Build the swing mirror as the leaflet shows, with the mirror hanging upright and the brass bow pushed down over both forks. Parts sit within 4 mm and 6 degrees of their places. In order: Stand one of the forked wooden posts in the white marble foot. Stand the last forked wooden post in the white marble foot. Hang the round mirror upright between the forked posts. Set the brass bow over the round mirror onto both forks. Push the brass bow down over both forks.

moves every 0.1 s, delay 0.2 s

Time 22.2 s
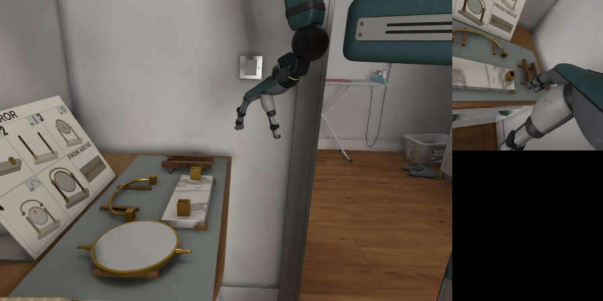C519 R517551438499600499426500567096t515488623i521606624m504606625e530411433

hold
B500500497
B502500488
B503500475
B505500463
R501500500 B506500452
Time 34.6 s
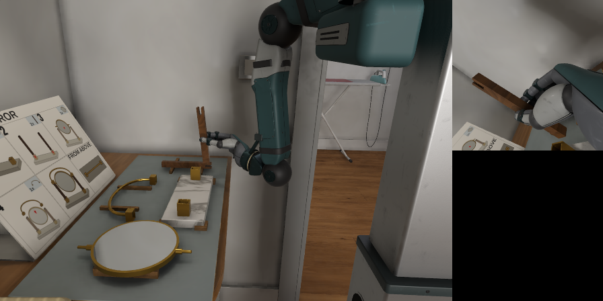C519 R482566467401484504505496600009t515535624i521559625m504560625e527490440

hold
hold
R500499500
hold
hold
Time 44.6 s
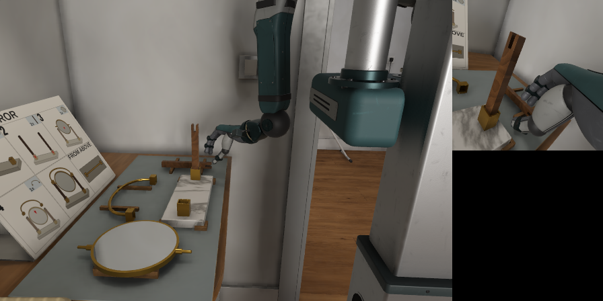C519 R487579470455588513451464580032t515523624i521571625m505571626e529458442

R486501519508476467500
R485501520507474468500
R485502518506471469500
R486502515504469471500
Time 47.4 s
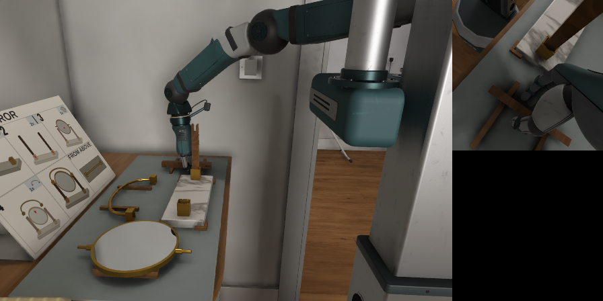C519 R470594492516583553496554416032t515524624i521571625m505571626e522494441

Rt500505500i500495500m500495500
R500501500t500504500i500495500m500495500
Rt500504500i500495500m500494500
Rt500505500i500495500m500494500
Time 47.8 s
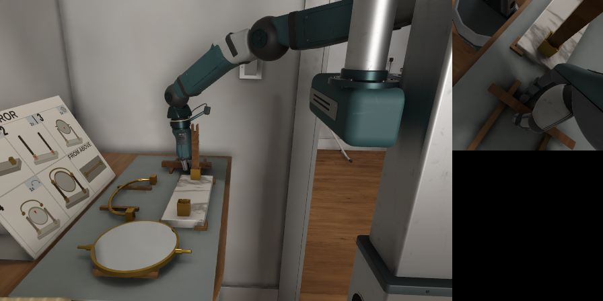C519 R470596492516583553496554416019t515530625i521564625m505564626e522497440

Rt500505500i500495500m500494500
Rt500500499i500494500m500500499
Rt500507498i500496499m500497498
Rt501513496i500494497m500496498
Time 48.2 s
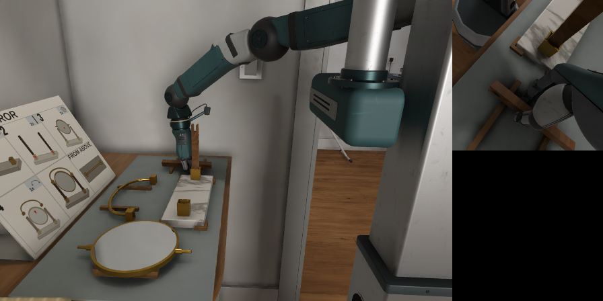C519 R470597492516583553496554416011t515532625i521559626m505559627e522497440

R501498499t502518494i500491496m500494498
R503486497
R506474496501502501500t501516495i499490496m500493497
R509469494504512504500
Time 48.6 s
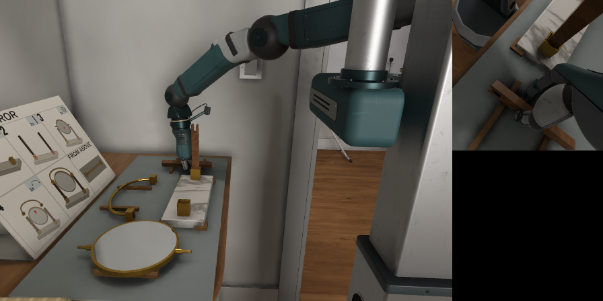C519 R471596492516583553496554416009t516534624i522558626m504558626e522497440

R511471493507523507500
R511476493509532510500
R511483494509537513500
R511486495507539515500
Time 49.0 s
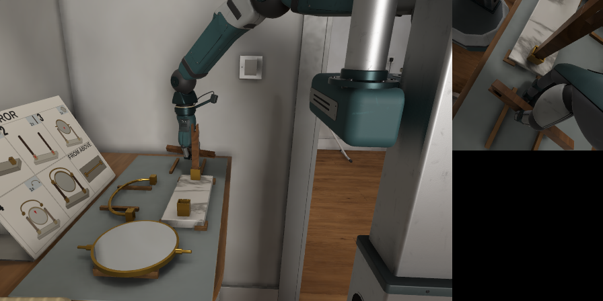C519 R474583489522580555473560425009t515534624i521558625m504558626e522474440

R511487496506539517500
R510487496504538518500
R510487496502538519500
R509487496501537521500
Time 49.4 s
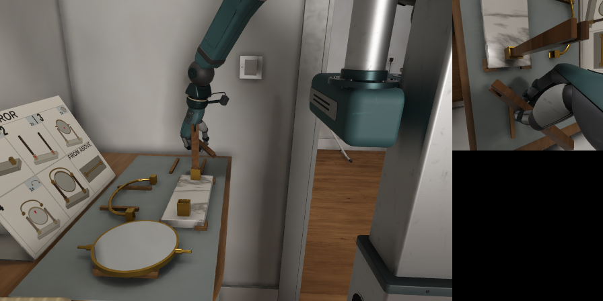C519 R480577487534581547425554462009t515534624i521558625m504558626e527455438

R510488497499536522500
R510488497498535523500
R510489497497534525500
R510490497495533527500
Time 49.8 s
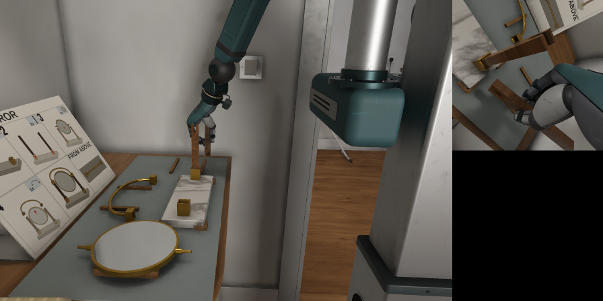C519 R483572485528591530404526511009t515534624i521558625m504558626e533444437

R510491497494532528500
R509491497493530529500
R509492496492528531500
R509493495492526533500
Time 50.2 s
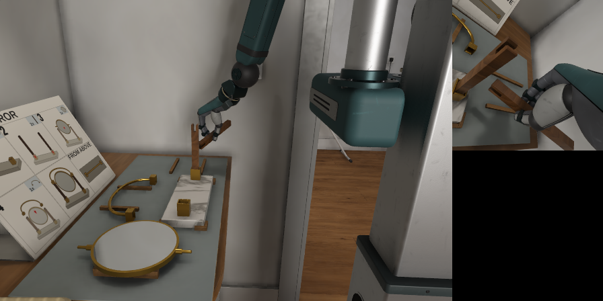C519 R487568483500599516418491556009t515534624i521558625m504558626e538438436

R509493493491524534500
R508494491489521536500
R506495490489519537500
R505497489488515538500
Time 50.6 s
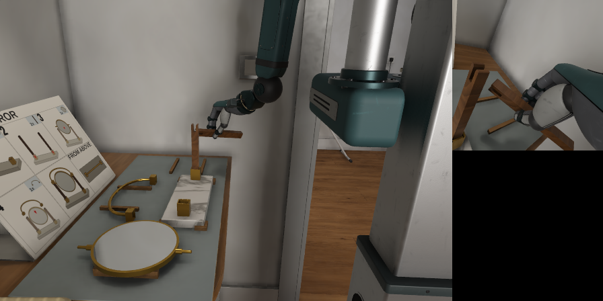C519 R489564480457590512456468584009t515534624i521558625m504558626e538440439

R504497487488512539500
R503497485487509540500
R502498485487505541500
R501499485487502540500
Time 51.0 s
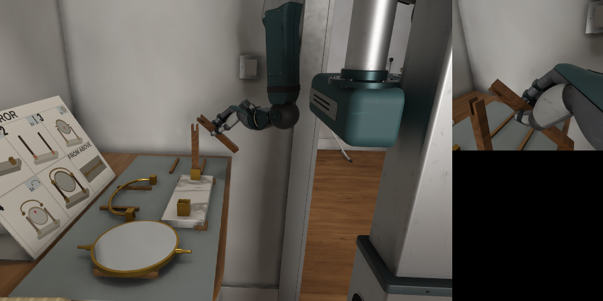C519 R489561474418555513495469595009t515534624i521558625m504558626e533453444

R500499486487499538500
R499499488489497531500
R499499491492497522500
R500500496496498511500
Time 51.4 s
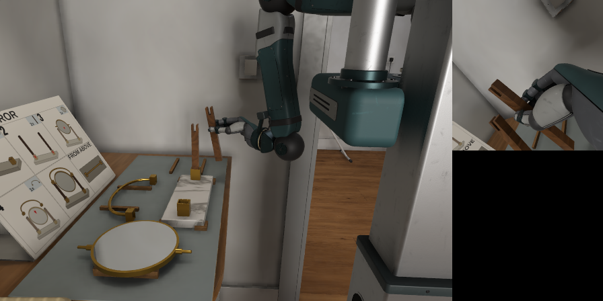C519 R489558468401504510509489599009t515534624i521558625m504558626e527473446

R500500499499499504500
hold
R500500500500500500500
B499500500
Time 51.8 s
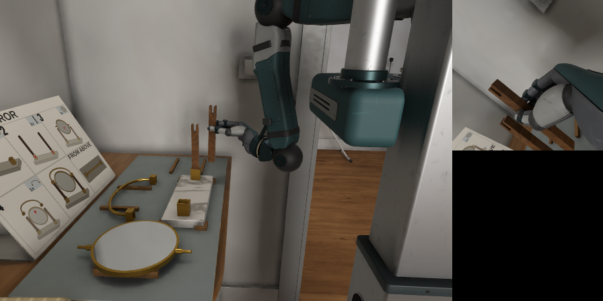C519 R488557466401489507508495600009t515534624i521558625m504558626e525480445

B492500500
B480500500
B466500499
B454500497
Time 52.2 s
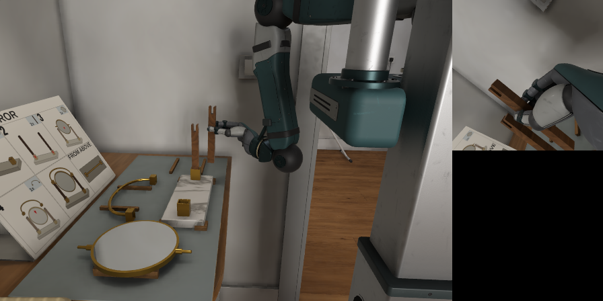C519 R488557464401489507508496600009t515534624i521558625m504558626e525480444

B445500497
B440501497
B440501497
B443500500
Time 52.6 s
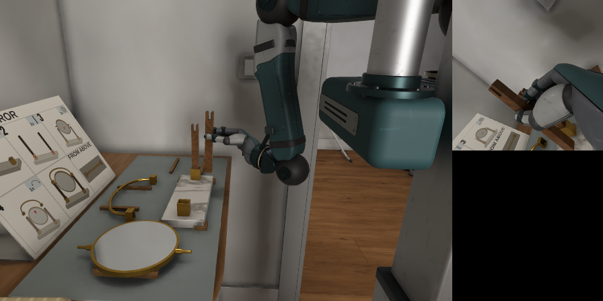C519 R487557443401489507508496600009t515534624i521558625m504558626e524480425

B450500502
B460500500
B473500499
B488500500
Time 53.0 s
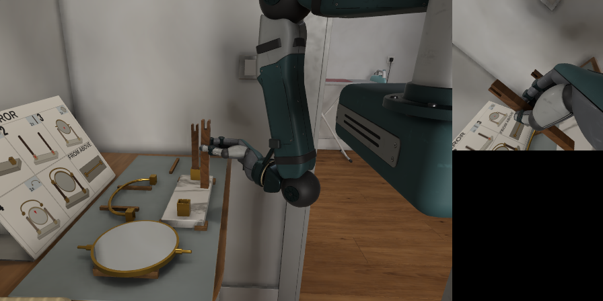C519 R486557420401489508508495600009t515534624i521558625m504558626e523480401

hold
hold
hold
hold
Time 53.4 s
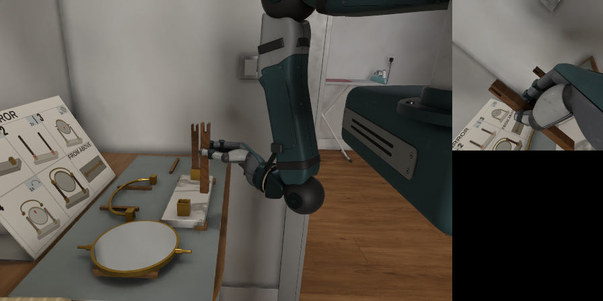C519 R487557416401489508509496600009t515534624i521558625m504558626e523480394

hold
hold
R488502497500498500500
R476505494500496499500
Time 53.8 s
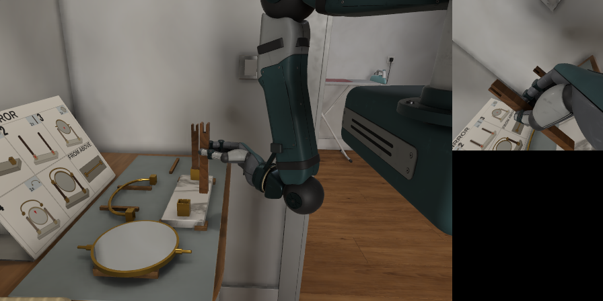C519 R486557415401489508508495600009t515534624i521558625m504558626e523480394

R472506493499495499500
R476505494499496499500
R486502496t501515495m500492496
hold
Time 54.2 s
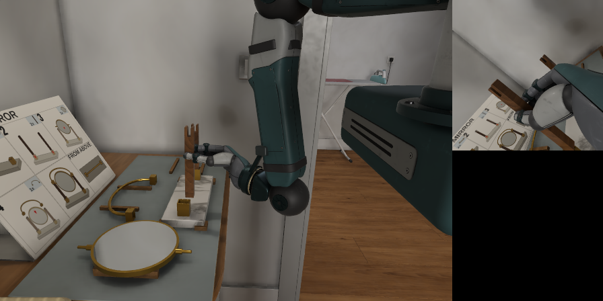C519 R477559413401490502502496600009t515534624i521558625m504558626e520480390

R500500500500500500500
hold
hold
R501503500501500501500
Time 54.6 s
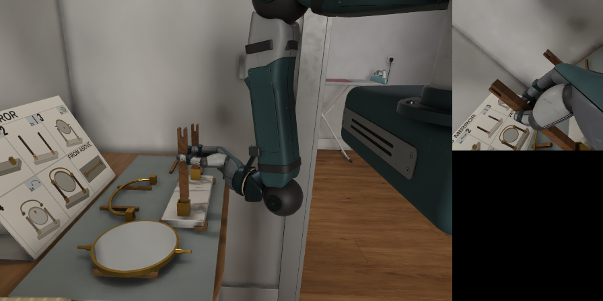C519 R474560413400490500501496600009t515534624i521558625m504558625e519481389

R500507500502500502500
R500510500502500502500
R500511500
R500507500
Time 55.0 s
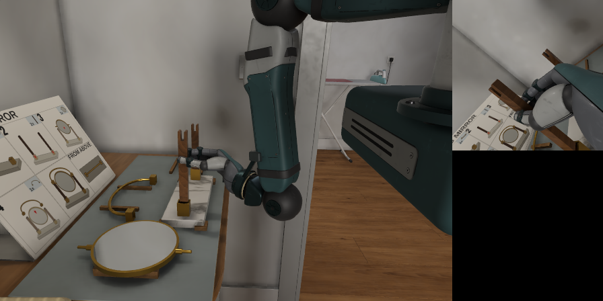C519 R474561413401489500501494600009t515534624i521558625m504558625e519483389

hold
hold
R500507500
R500514500
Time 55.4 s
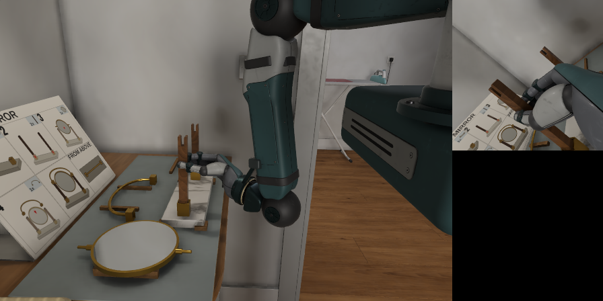C519 R474564413401488500501494600009t515534624i521558625m504558625e519487389

R501515500
R501513500t500511496i499492497m501494497
Rt500504499i500497499m500498499
Rt500499500i500501500m500501500
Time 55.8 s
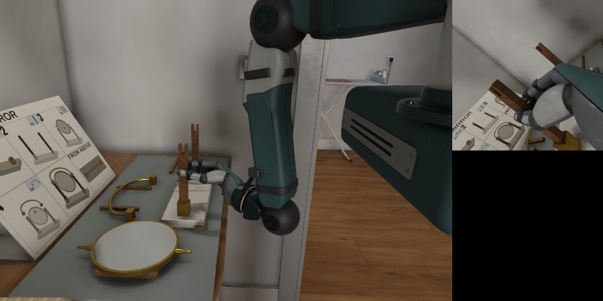C519 R474569413401488500501494600009t515534624i521558625m504558625e519491389

Rt500497500i500504500m500503500
Rt500496500i500505500m500505500
Rt500488500i500512500m500513500
Rt500491500m500511500
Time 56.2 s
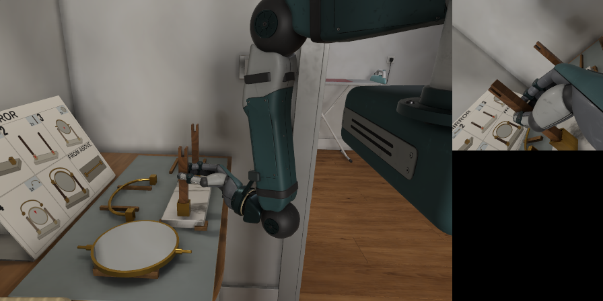C519 R474570413401488500501494600014t515531624i521561625m504560625e519493389

Rt500495500i500506500
hold
hold
hold
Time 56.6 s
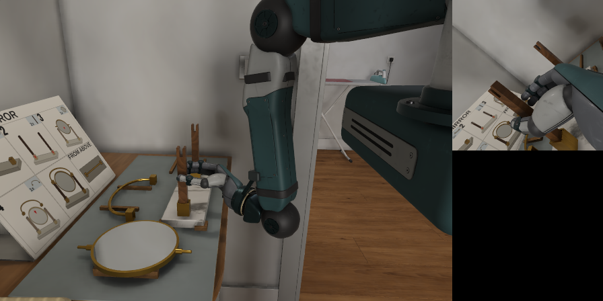C519 R474570413401488500501494600034t515522624i521571625m504571625e519493389

hold
hold
R510498500503502494500
R520497499507504487500
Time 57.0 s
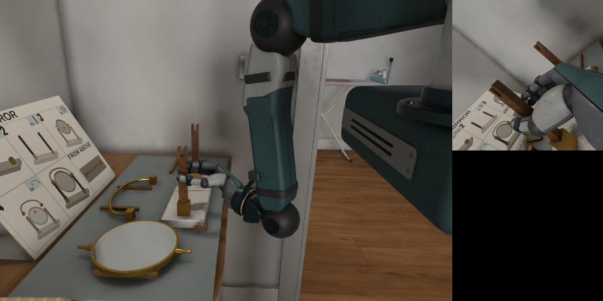C519 R474570413401488500501494600034t515522625i521571625m504572625e519493389

R521498497512504476500
R518499497517503467500
R515499497519500463500
R514500497519497463500
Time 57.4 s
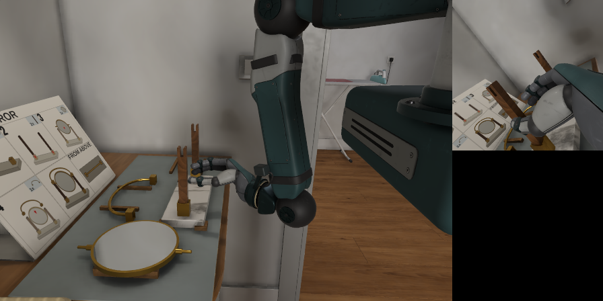C519 R482571412401515506503481598034t515522625i521571625m504572625e520486391

R511501495518494463500
R507502492517490462500
R502502487517486463500
R497502483516482465500
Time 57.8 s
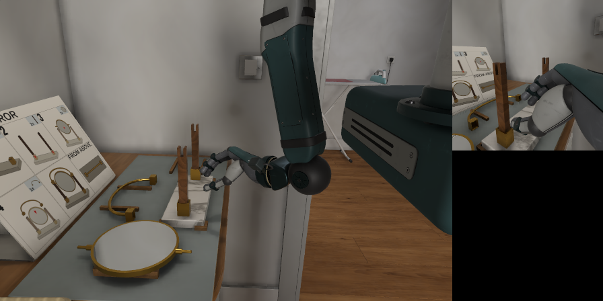C519 R488573411424563511480460589034t515522625i521571625m504572625e523469392

R492503479515478467500
R487504476514475468500
R483504472513473470500
R480504469512470472500
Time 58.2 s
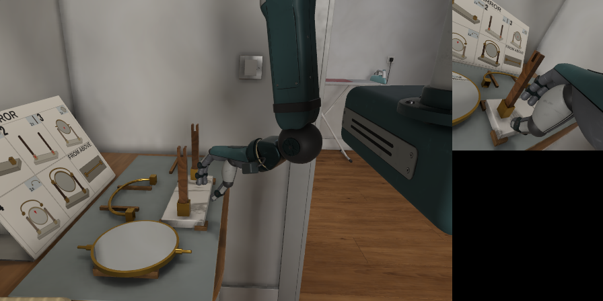C519 R488575403461591513436463567034t515522625i521571625m504572625e524452384

R478505467512469473500
R477505467512467475500
R477505467511466476500
R478505468511466477500
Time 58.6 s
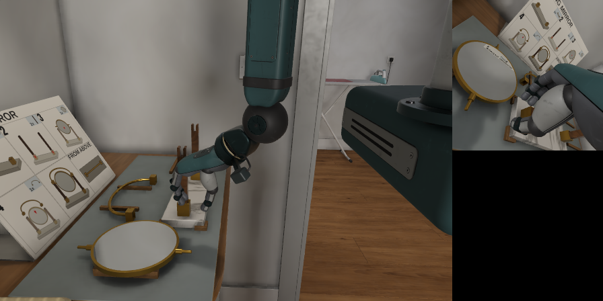C519 R480578391495598521404489526034t515522625i521571625m504572625e523442372

R478506469510466478500
R479506470509465479500
R480507472509464480500
R480507473508463480500
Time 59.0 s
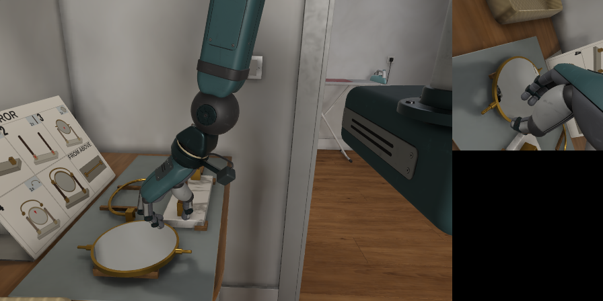C519 R471580379512592538406523476034t515522625i521571625m504572625e519441361

R480506475506463480500
R481506476505463481500
R482506477503464482500
R483506479502465483500
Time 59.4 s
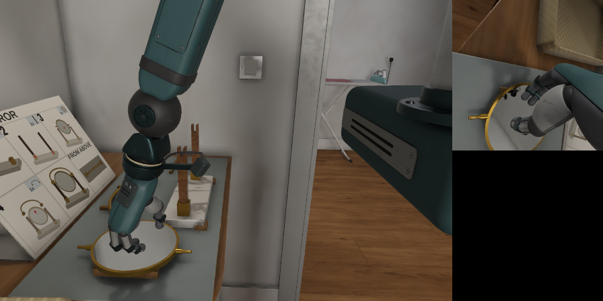C519 R462583369513583555443551436034t515522625i521571625m504572625e513446353

R486505484501472486500
R491503489500480490500
R496501495500490495500
hold
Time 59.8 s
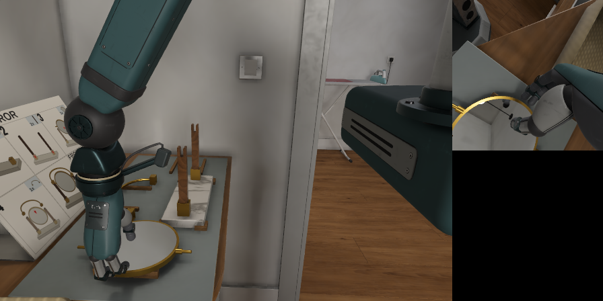C519 R455585362504580560490560421034t515522625i521571625m504572625e508456347

R500500500500500500500
hold
R500502500
R501510501
R501519502
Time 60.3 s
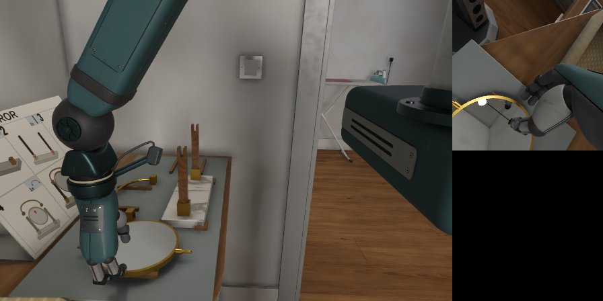C519 R454585361503580560497560420034t515522625i521571625m504572625e507458346

R500524503500499500500
R500523504
R501514508
R500505511
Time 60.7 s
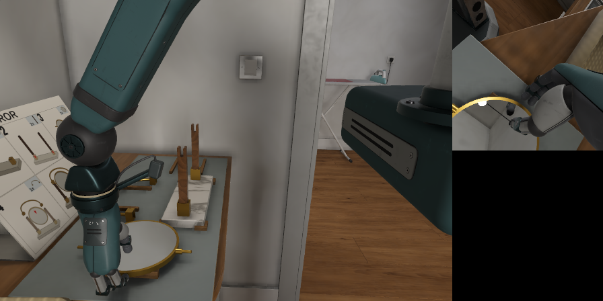C519 R454592362503580560497560420034t515522625i521571625m504572625e505464347

R500501513
R501500512t500501500
R501496506t500507499i500496499m500498500
R501491501t501515497i500491498m500496499
